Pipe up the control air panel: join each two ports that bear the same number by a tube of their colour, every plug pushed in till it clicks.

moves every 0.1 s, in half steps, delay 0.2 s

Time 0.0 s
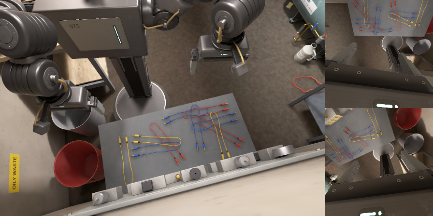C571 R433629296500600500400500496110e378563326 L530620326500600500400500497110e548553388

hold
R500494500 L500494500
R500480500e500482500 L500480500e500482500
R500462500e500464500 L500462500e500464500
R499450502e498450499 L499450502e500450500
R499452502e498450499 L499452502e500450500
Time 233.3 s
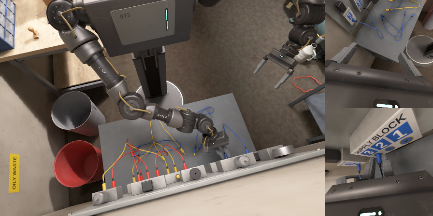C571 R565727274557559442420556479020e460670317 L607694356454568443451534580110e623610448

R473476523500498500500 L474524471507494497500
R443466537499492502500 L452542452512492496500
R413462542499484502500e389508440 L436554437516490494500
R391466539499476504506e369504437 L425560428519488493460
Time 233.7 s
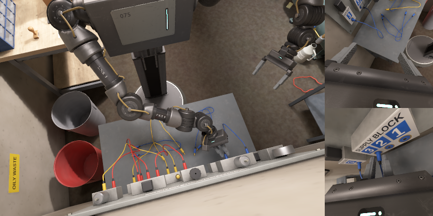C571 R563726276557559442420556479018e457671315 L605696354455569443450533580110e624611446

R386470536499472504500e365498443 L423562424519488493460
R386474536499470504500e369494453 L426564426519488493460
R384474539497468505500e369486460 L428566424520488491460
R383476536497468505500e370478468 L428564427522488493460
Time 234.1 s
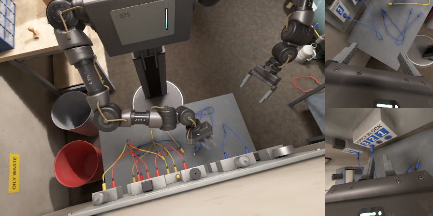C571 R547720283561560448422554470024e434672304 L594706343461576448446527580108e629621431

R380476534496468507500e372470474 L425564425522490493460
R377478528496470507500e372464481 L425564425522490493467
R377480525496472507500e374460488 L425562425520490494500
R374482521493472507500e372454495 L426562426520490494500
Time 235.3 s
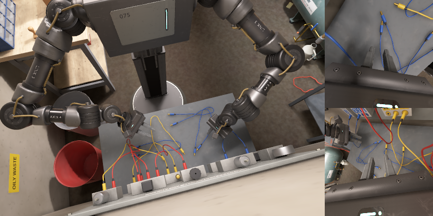C571 R475707297573565479445536425024e362652304 L549743299480595478432503574024e605655355

R376486500482480510500
R375484502479480510500 L497506498500498500500
R375484502478480512500
R375484502476478511500
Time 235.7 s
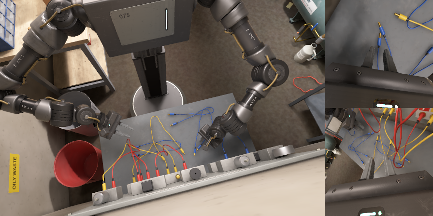C571 R451705296571568482455524414024e341642317 L542751292482597483431500573024e593659346

R376484503476478511500
R376484503474480511500
R377482506472480510500
R376482508470480509540
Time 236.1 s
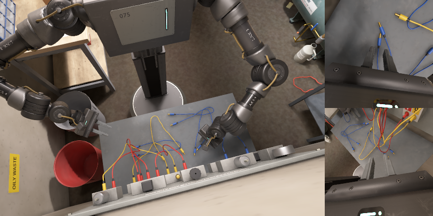C571 R427702297568570481466507406024e326631336 L542751292482597483431500572024e593659346

R378480509468480508540
R379480507470480506540e472458601
R381482506470480506540
R394484505473482504540
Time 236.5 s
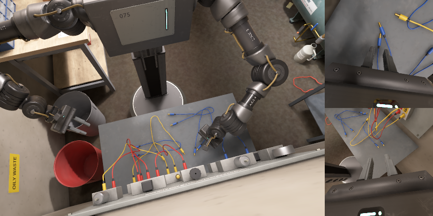C571 R403698299566571476479487403037e318620356 L542751292482597483431500572024e593659346

R413488505478486505540
R441492502484490502530
R473496501 L502500501
hold
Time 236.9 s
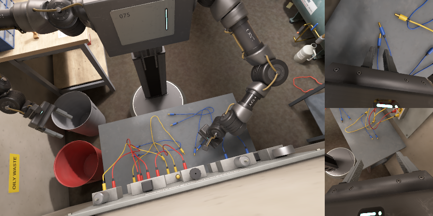C571 R383695300567568471491469405095e315614371 L542751292482597483431500572024e593659346

hold
hold
R500500500
hold
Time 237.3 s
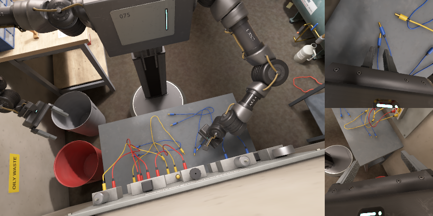C571 R379694300568567470493466406110e315613374 L542751293482597483431500572024e593659346

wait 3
L500508500492498509500
L498514499483494515500
L500520500477490521500
L501518498476490522500
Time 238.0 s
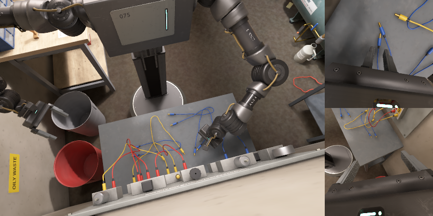C571 R379694300568567470493466406110e315613373 L542751292481596482430500572024e594660347

L501518498476490522500
L501520496478490519500
L493526493484492514500
L490530486
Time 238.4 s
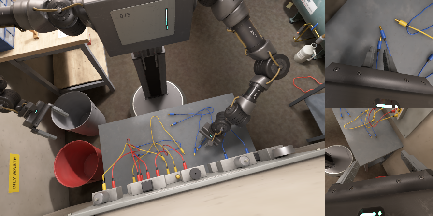C571 R379694301568567470493466406110e315613373 L542755292469589467426500567024e600666358

L486530484
L490528486
L491522492
L494514494
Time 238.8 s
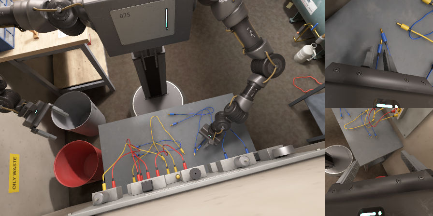C571 R379694301568567470493466406110e315613373 L541759290465585460424500565024e599671361

hold
hold
hold
L500500500500500500476
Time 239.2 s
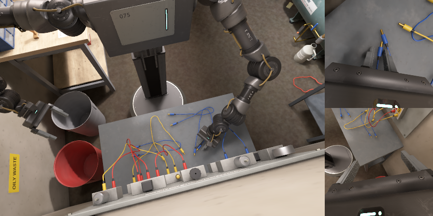C571 R379694300568567470493466406110e315613373 L539763289465585460424500565024e597673360

hold
hold
hold
hold
hold
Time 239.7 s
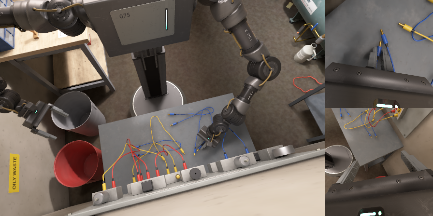C571 R379694300568567470493466406110e315613373 L539763288465585460424500565011e597673360

L498484503
L496458509500502500500e521474501
L484428518497510501500e534460503
L468408527493520500500e537456505
L453400532489530502500e536456507
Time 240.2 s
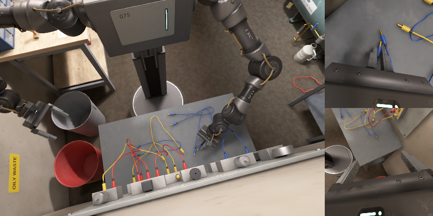C571 R379694300568567470493466406110e315613373 L539760289465585460424500565011e598671360

L449394534488536504500
L457390537490538508500
L470386535491536511500
L486382536492534512500
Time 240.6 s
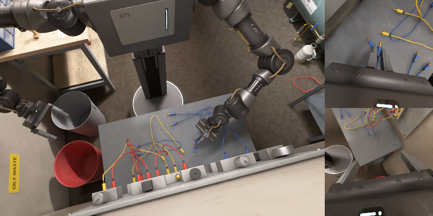C571 R379694300568567470493466406110e315613373 L533744294460582460433503575011e605663361

L497382538495532511500e540434516
L505382537498530513500e540428519
L512382536500528514500
L515382536500526514500
